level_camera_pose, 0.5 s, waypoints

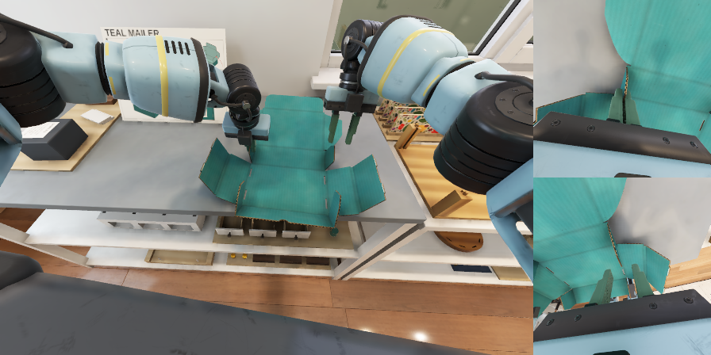R 193 332 395, -5 94 -34, 99 0 -14, 34. L -46 391 424, 3 97 25, 99 0 -13, 2. Base. Head 9 52. Camera 454, 0 78 62, 100 0 0
R548583349495594466599500486034 L489598356503597525599500487002 B500500500 E500500

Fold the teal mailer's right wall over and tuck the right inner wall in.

R547595343495594466599500486029 L489598351508583555599500486000
